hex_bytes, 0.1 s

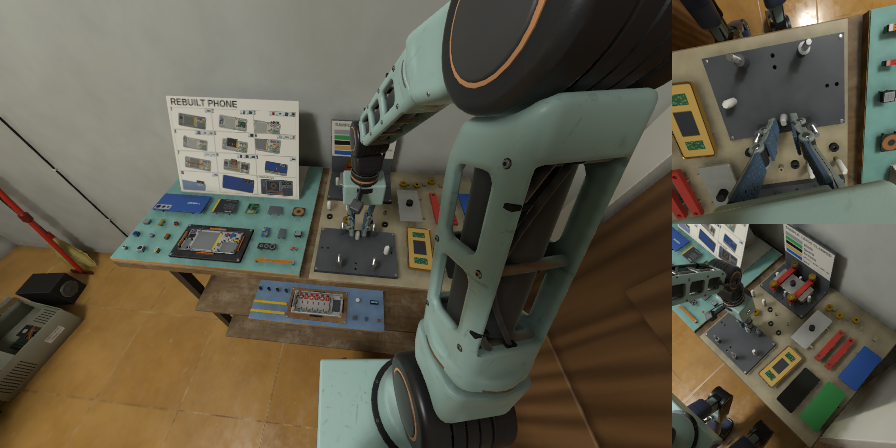R 64 518 433, -1 100 0, -100 -1 0, 22. Base. Head 0 49. Camera 559, 0 75 66, 100 0 0

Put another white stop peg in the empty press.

75C81D7A28007F3800D21800800800800800
